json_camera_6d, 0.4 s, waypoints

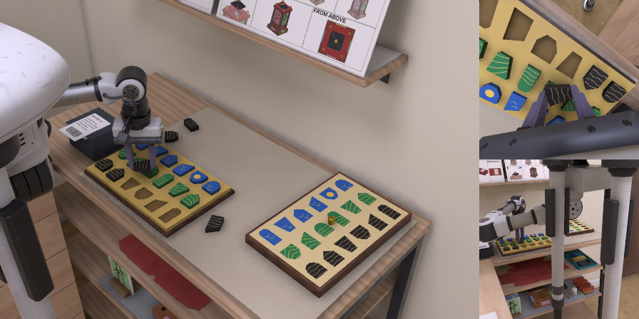R -241 8 1392, 0 79 61, -100 1 -2, 41. Base. Camera 1722, 1 -79 -61
{"arm": {"position": [-0.241, 0.008, 1.392], "rotation": [0.024, 0.611, -0.792, -1.000, 0.012, -0.022], "gripper": 0.041}, "base": [0.000, 0.000, 0.000]}

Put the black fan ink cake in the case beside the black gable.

{"arm": {"position": [-0.267, 0.031, 1.367], "rotation": [0.655, 0.463, -0.597, -0.755, 0.394, -0.523], "gripper": 0.035}, "base": [0.000, 0.000, 0.000]}
